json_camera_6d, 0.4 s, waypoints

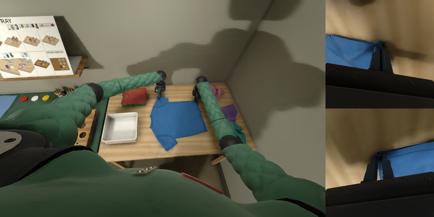R 290 -70 1102, 2 62 79, 12 78 -61, 12. L -28 -111 1120, -6 65 76, 45 -66 60, 2. Base. Camera 1678, 0 -55 -84
{"right": {"position": [0.290, -0.070, 1.102], "rotation": [0.992, -0.106, 0.063, 0.122, 0.781, -0.612], "gripper": 0.012}, "left": {"position": [-0.028, -0.111, 1.120], "rotation": [-0.893, -0.373, 0.251, 0.446, -0.664, 0.601], "gripper": 0.002}, "base": [0.000, 0.000, 0.000]}

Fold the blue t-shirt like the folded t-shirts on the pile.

{"right": {"position": [0.290, -0.064, 1.101], "rotation": [0.992, -0.105, 0.062, 0.122, 0.780, -0.614], "gripper": 0.006}, "left": {"position": [-0.028, -0.111, 1.120], "rotation": [-0.893, -0.374, 0.251, 0.447, -0.663, 0.600], "gripper": 0.000}, "base": [0.000, 0.000, 0.000]}
